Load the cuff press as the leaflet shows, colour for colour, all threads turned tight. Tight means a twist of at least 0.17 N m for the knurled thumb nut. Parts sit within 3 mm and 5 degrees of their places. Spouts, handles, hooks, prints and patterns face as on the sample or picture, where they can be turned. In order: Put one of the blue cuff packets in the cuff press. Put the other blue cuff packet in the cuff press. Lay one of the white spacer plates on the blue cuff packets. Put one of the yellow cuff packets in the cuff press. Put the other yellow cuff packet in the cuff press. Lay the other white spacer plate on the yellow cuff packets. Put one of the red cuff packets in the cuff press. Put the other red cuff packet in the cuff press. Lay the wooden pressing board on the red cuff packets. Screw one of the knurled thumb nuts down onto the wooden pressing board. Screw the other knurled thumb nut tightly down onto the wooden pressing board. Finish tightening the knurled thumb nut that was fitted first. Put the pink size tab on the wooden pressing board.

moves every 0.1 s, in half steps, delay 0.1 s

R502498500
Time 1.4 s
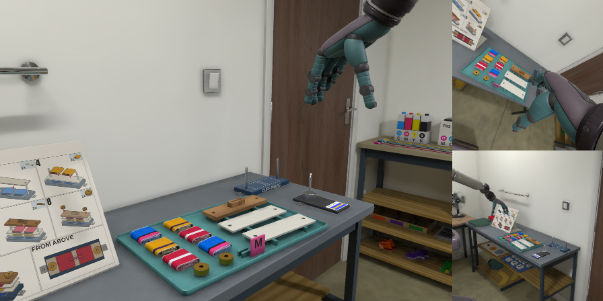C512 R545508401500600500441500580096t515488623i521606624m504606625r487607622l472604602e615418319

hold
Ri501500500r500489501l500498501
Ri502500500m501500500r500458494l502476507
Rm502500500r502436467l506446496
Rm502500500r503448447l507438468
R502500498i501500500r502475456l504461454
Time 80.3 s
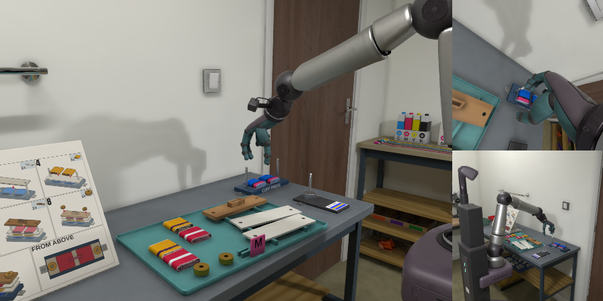C512 R520556492504600503442500581060t515509625i524584625m506585625r490541566l479539560e598469419

R492496385496508504500
R500506386496506504500
R508514390498506504500
R515522393498506504500
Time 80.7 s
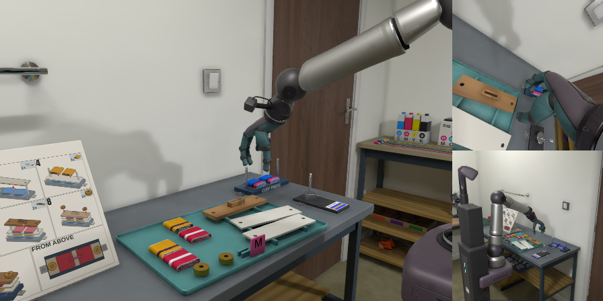C512 R519557474502600502445500583060t515509625i524584625m506585625r490541566l479539560e605467411

R521534401
R520546411498504502500
R517560427498504502500
R514568445
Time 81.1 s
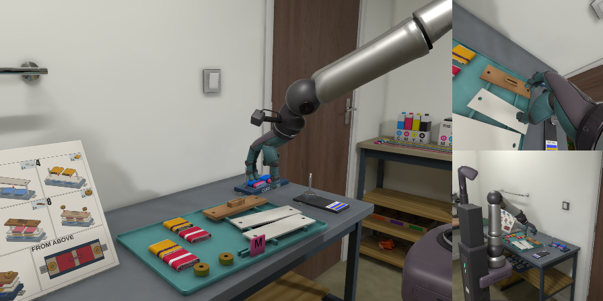C512 R522566456500600501448499585060t515509625i524584625m506585625r490541566l479539560e609466408

R510566467498502502500
R505556482
R502534494
hold
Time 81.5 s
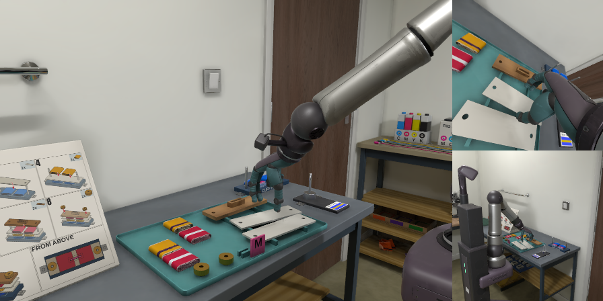C512 R523575453500600500448500586060t515509625i524584625m506585625r490541566l479539560e604467408

R502502500
hold
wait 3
R502508502
R502518506
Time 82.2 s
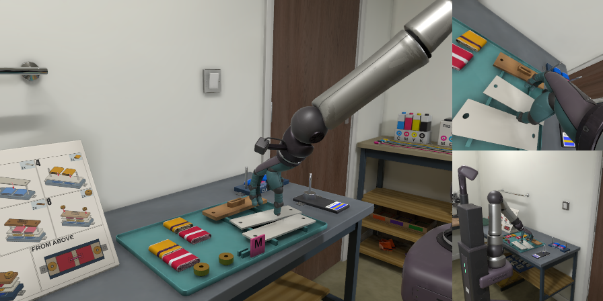C512 R523576453500600500448500585060t515509625i524584625m506585625r490541566l479539560e604467408

R502526506
R502522504
R500514502
R500506504
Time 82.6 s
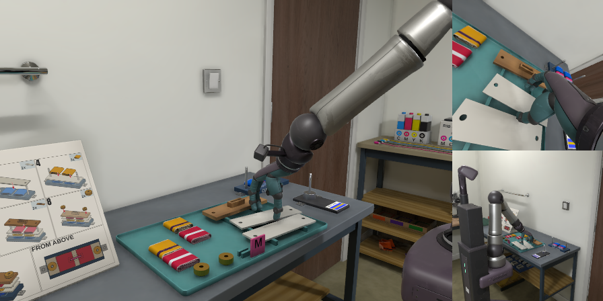C512 R523579454500600500448500586061t515509624i524584625m506585625r490541566l479539560e601468408

R495506512
R493506518
R495508512t501503500
R502508500t501506500
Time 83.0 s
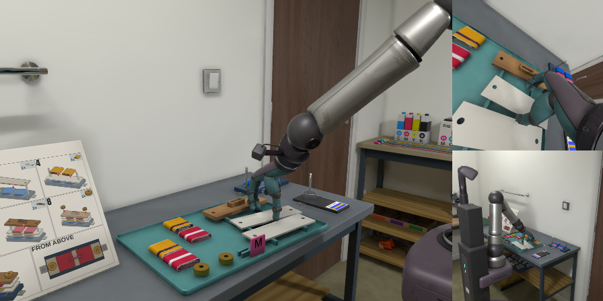C512 R522579456500600499448501585066t514504624i524584625m506585625r490541566l479539560e599468409

R506512494t501508500
R506516496t502508500
Rt502507501
Rt502507501
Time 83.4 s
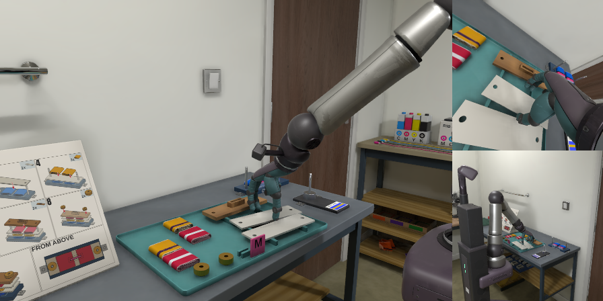C512 R522579455500600498448502585063t514507624i524584625m506585625r490541566l479539560e599468409

R502516502
Rt503507501
hold
R504512502t504508501
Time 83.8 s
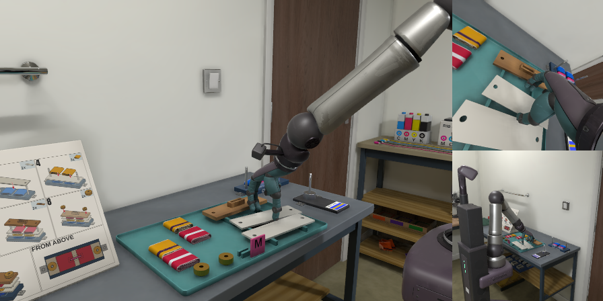C512 R522579455500600498448502585062t514507624i524584625m506585625r490541566l479539560e599468409

R506498496
R511478485
R517452463t503507500
R522428439t500500499
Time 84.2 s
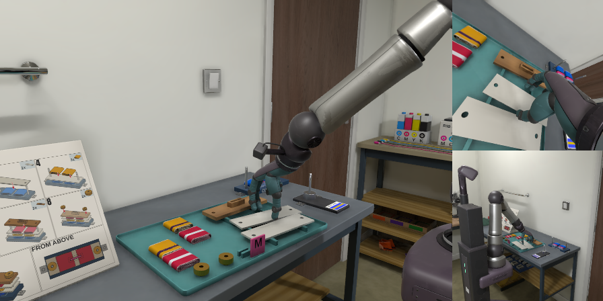C512 R523576452500600499448501586055t517515625i524584625m506585625r490541566l479539560e604467408

R517412423t498495500
R501406422t498494500
R474402440
R454406471
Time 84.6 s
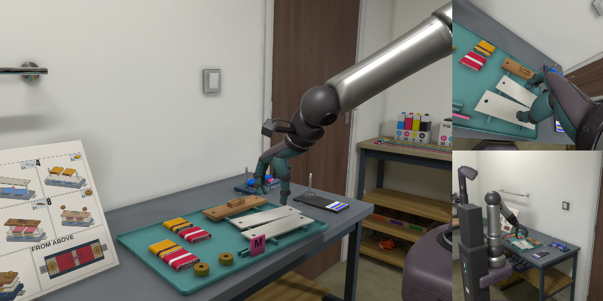C512 R524560440499600500448499586060t516510625i524584625m506585625r490541566l479539560e618466407

R442434524
R447474568
R474530586
R505572575
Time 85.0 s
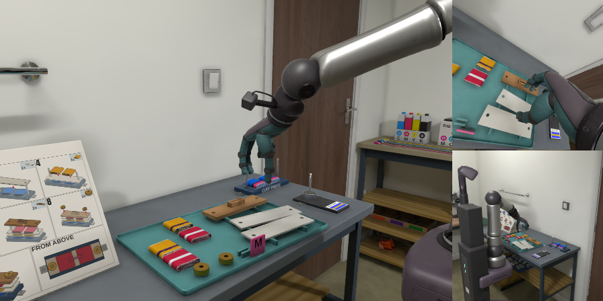C512 R515554447500600500448500586060t515509625i524584625m506585625r490541566l479539560e611466407

R531598550
R540600531
R539584517
R531562512
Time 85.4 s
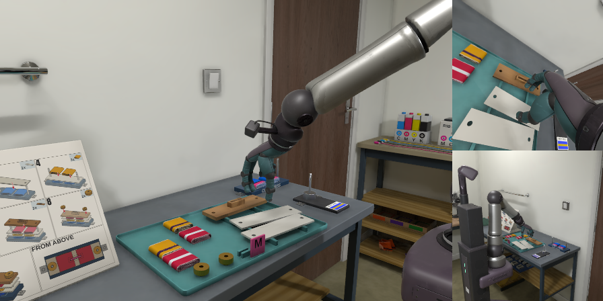C512 R520571454500600500448500585060t515509625i524584625m506585625r490541566l479539560e604467408

R520534505
R510514503
hold
hold
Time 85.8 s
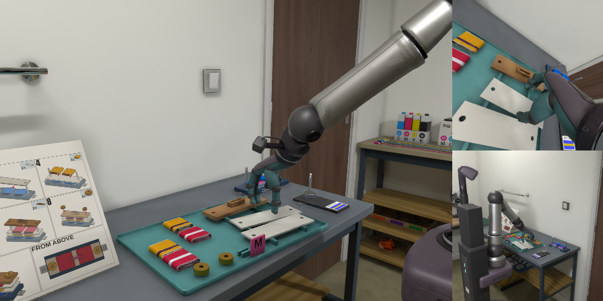C512 R522575455500600500448500586060t515509625i524584625m506585625r490541566l479539560e603467408

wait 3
R504508496
R507518492
R507524492500498500500
R502522494
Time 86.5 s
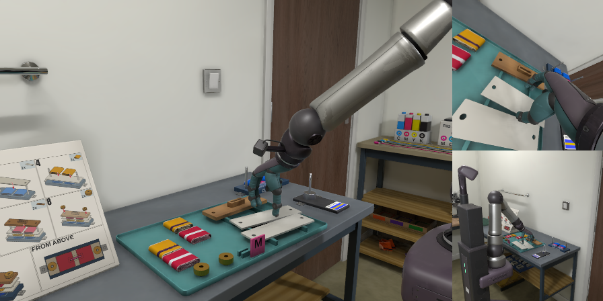C512 R523578454500600500448500585060t515509625i524584625m506585625r490541566l479539560e601468408

R500516500
R500508504
R497506512
R493506516
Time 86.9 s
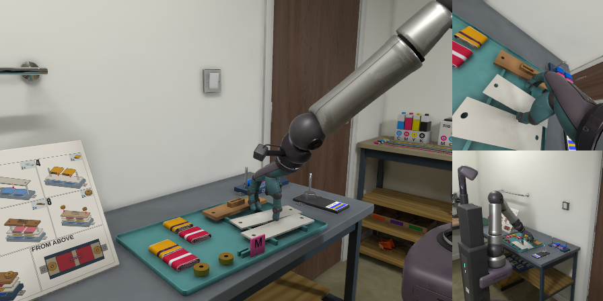C512 R522579455500600499447501585062t515507624i524584625m506585625r490541566l479539560e600468408

R495508512t500502500
R502510502t500505500
R506512496t500507500
R506516496t501508500
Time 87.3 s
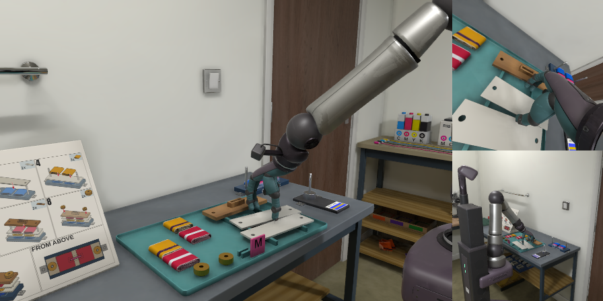C512 R522579455500600499447501585064t514505624i524584625m506585625r490541566l479539560e599468408

Rt501508500
hold
Rt502507501
Rt502507501
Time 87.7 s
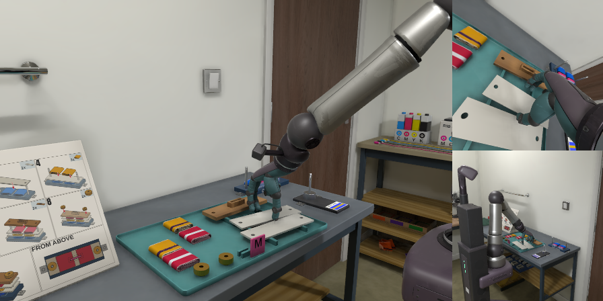C512 R522580455500600498447502585062t514507624i524584625m506585625r490541566l479539560e599468409

hold
R504514504t502508501
R504502502
R504492502506500500500
R502490504t502508501
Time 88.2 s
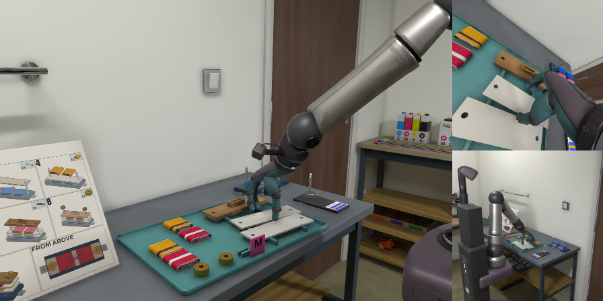C512 R522579455501600498447502585060t515509624i524584625m506585625r490541566l479539560e600468409

R500494506
R498500504t500497500
R498506504t499494499
R498506506
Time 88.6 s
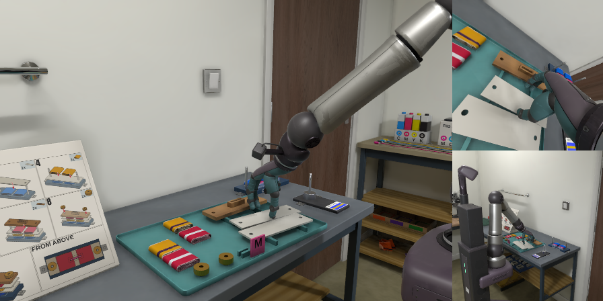C512 R522579456500600500447500585056t516514625i524584625m506585625r490541566l479539560e599468408

R497504510
R497502512t499497500
R495502512
R497502508
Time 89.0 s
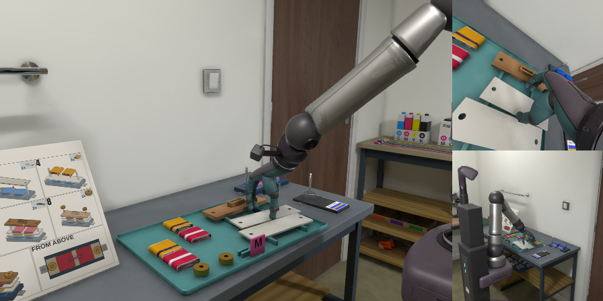C512 R521580457500600500447500585062t515508624i524584625m506585625r490541566l479539560e598469409

hold
R502502502t500502500
Rt500503500
hold
Rt500504500
hold
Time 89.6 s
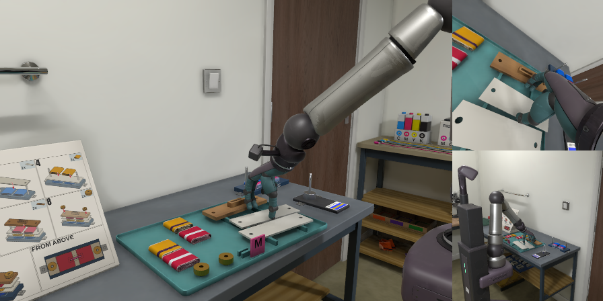C512 R520580458500600500447500585062t515507624i524584625m506585625r490541566l479539560e597469409

R504498500506498504500
R506492496513496509500t500504501
R508490495519496511500
R506490494521498514500
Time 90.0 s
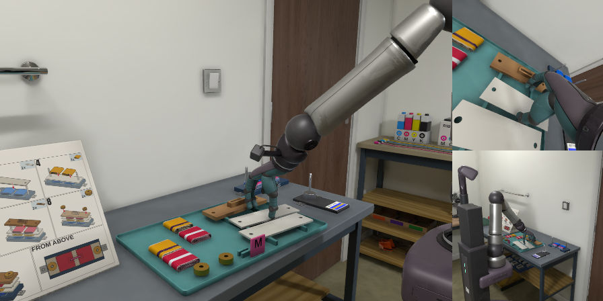C512 R521579458498600504446495584060t515510625i524584625m506585625r490541566l479539560e599468407

R502492500517498513500t500501500
R498494504511498509500
R497496508506500504500
R497498508t500499500
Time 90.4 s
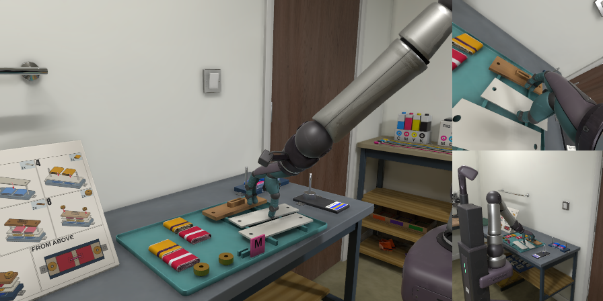C512 R520578458491599514445484582058t515511625i524584625m506585625r490541566l479539560e599468404

R498498506
Rt500498500
R500498502
Rt500499499
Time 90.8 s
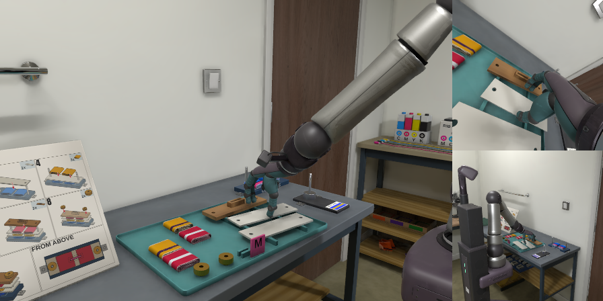C512 R520578459491599514446483582060t515510625i524584625m506585625r490541566l479539560e598468404

Rt500499499
Rt500499500
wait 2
R508502497496500498500t500504500i500499500m500498500
R512504495490500495500t501512499i499495500m500495499r500500498l500500498
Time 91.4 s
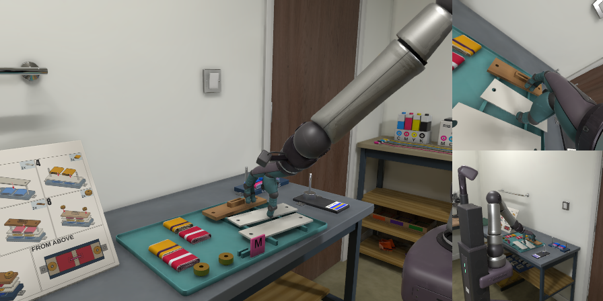C512 R520578459491599514446484583060t515510625i524584625m506584625r490541566l479539560e598468404

R513508493487500491500t501521497i499490499m500490498r500500497l500500497
R508510495483500489500t500498500i500499500m500501500r500499500l500500501
R504514496483500489500i501503500m500503501r500500502l500500502
R502516498485500491500r500500502l500500502
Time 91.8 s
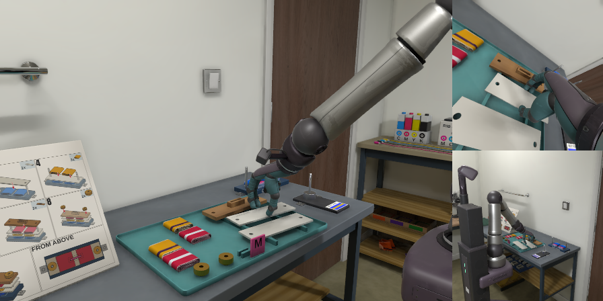C512 R522580457497600504445495584050t515516624i523580625m506581625r490540565l479539559e599468407

R502512498m500502500
R502512498i500502500
Ri500502500
R502512498496500498500m501502502
Ri500502500
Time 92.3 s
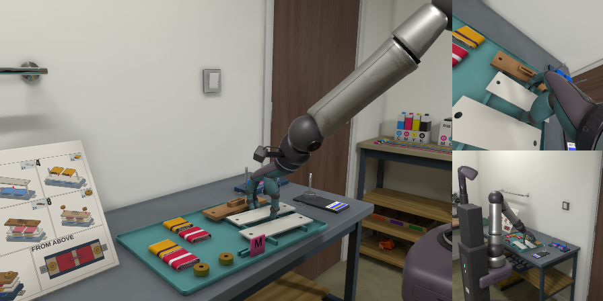C512 R522580457499600502445498584056t515511624i524582625m506582624r490540566l478539560e598468408

hold
Rm501503503
R504510498498498498500
R502504500498496498500
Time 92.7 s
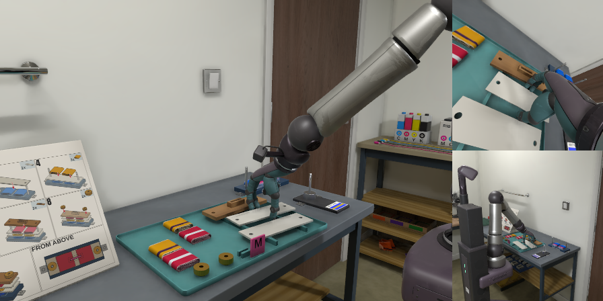C512 R522580457499600501446499584058t515511624i524584625m507583625r490540566l478539560e598469408

R502494504
R500488506498496500500i500499500m499500500
R497492508m499499499
R498498506m499498499
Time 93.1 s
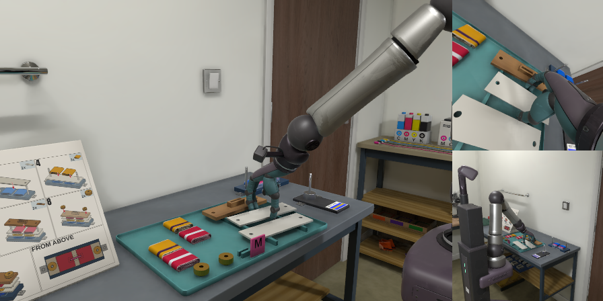C512 R521580458500600500444500583058t515511624i524584625m507585627r490540566l478539560e598468409

R500502504
R502504500
R504506498
R504508496
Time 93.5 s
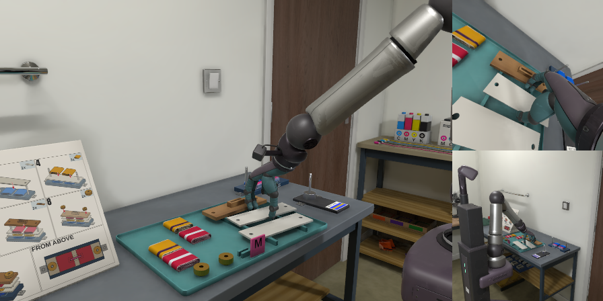C512 R521580458500600500443500582057t515511624i524583625m506582626r490540566l478539560e598469409

R506506496
R504504496
R504504498m501500500
hold
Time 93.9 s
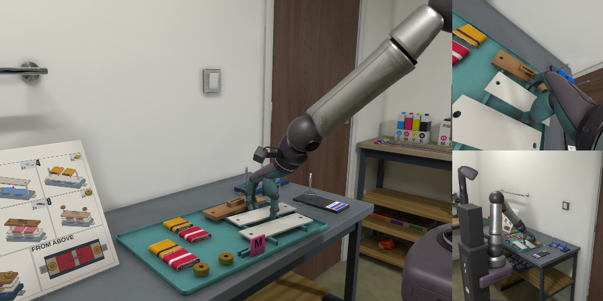C512 R521581458500600500443500582058t515511624i524583625m506583625r490540566l478539560e597469409

R504504500
hold
hold
R502502496m499500500
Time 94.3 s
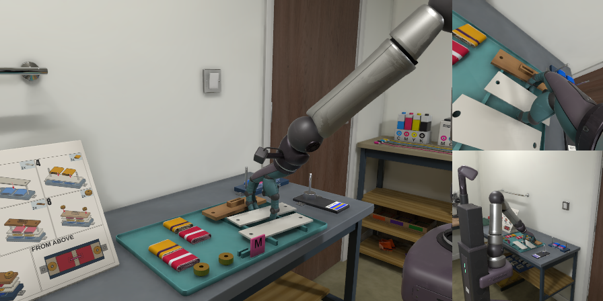C512 R521581458500600500443499582057t515511624i524583625m507583625r490540566l478539560e597469409

R502500494
R502502494
R502502494m500499500
hold
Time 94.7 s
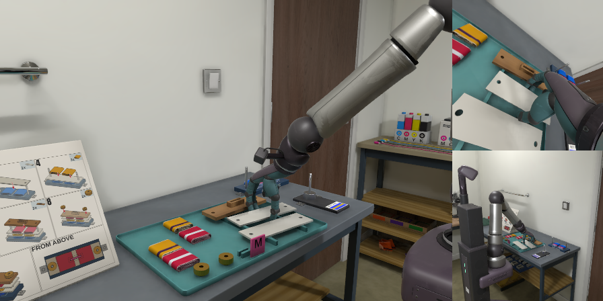C512 R522581457500600500443500582058t515511624i524583625m506583625r490540566l478539560e597469408

hold
hold
hold
Rt500505500i500495500m500495500
hold
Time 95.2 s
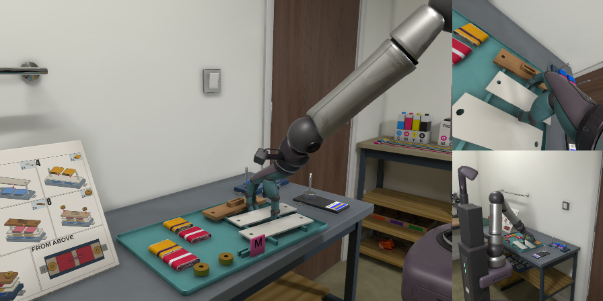C512 R522582457500600500443500582056t515511624i524582625m506582625r490540566l478539560e597469408

Rt500505500i500495500m500495500
Rt500507499m500497499
Rt501525495i499489498m500489497r500500498l501500498
Rt503541487i498480496m499481494r500500497
Rt504545484i498477495m499478493l501500497
Ri498476495m499476493r500500497
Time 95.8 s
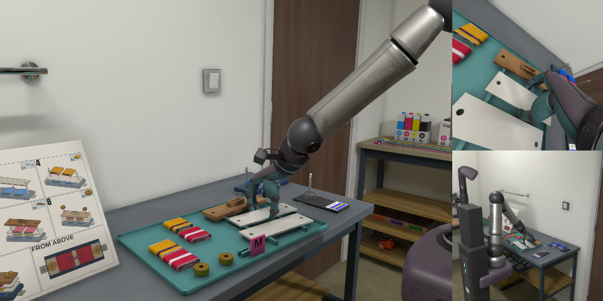C512 R522582457500600500443500582048t515516624i523579625m506579625r490540564l479539558e597469408

R502490502t504542486i498477495m500477493r500500497l501500497
R502474504t503536489i499480496m500481494
R497454514t503530493i499484498m500485496r500500497l500500498
R492436526t502522496i499489499m499489498l500500498
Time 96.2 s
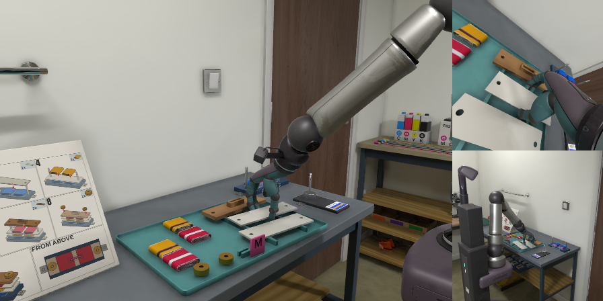C512 R521579457500600500443500582048t515516624i524578625m507579625r490540561l479539555e600468409

R485426543500498500500t502516497i499492499m499492498r500501497l500500498
R478420559t501512498i499494499m499494499r500501497l500501498
R473422574t501510499i500495499m500495499
R470424586500496500500t501515498i499492499m500492498r499501499
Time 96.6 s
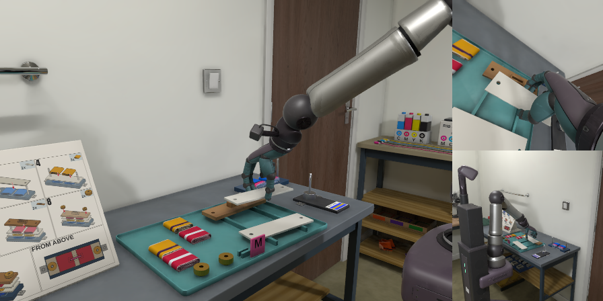C512 R518566465500600500443500582049t515515624i524579625m506579625r490541558l479540552e603467411

R473428598t501524495i499488498m500488497r499502500l500501499
R478430609500496502500t503536490i498483497m500483495
R492438618502494502500t503538489i499482497m499482495r500501499l500501499
R507450623502494502500t503537490i499481497r500501499
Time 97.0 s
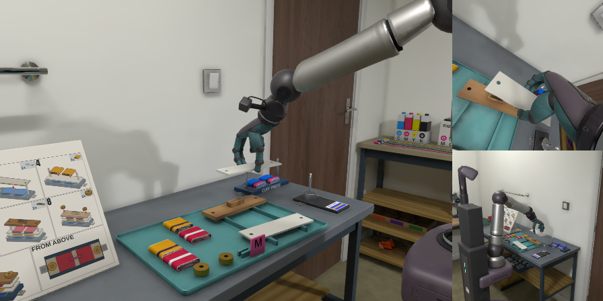C512 R513554483500600499441501581048t515515624i523578625m507578625r490542557l478541551e599469417

R525466626502492500500t503535491i499482497
R539482625500492500500t502531492i498484497m500484496
R550502622500490500500t502526494i499487498m500487497
R558524614500488502500t501521496i499490499m500490498r500500499
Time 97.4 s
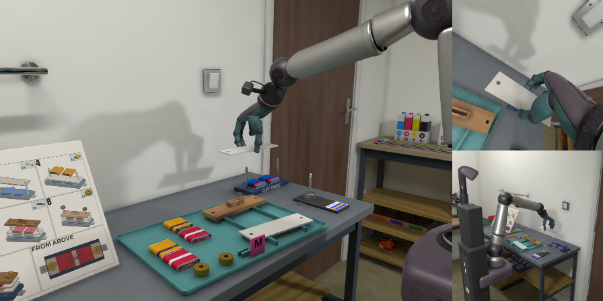C512 R517549505500600500437501578048t515515624i524578625m506578625r490543556l478541551e597471428

R557542598502488502500t501518497i499491499m500492498
R551558574502490500500t501515498i499492499
R537558547502492500500i499492499m500493498
R523550522500494500500t501519497i499490499m500491498
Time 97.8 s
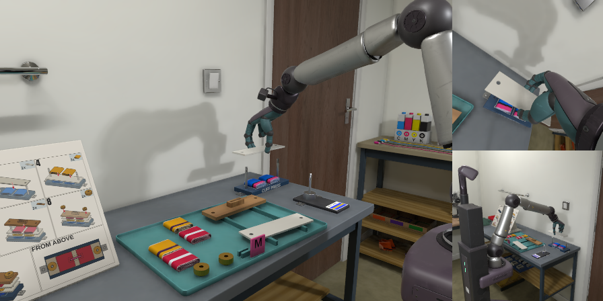C512 R526557522500600500432500573049t515514624i523578625m506578625r490543556l478541551e598474438

R509532509t502527494i499487498m500487497
Rt502532492i499485497m499485496
hold
Ri499485497
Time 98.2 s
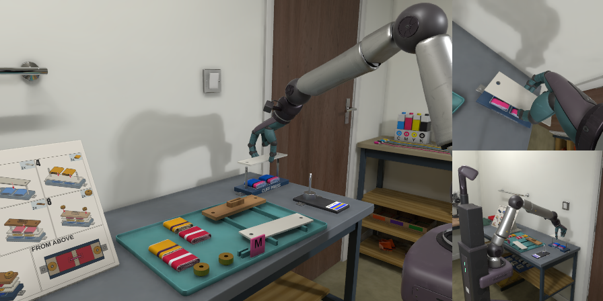C512 R528562524500600500431500572048t515515624i523578625m506578625r490543556l478541551e598475441

R502498498t502530493
Rt502528494i499486498m500486497
R502500498t501525495i499488498m500488497
R500504498t501523496m500489498
R498510498t501521497i499490499m500490498
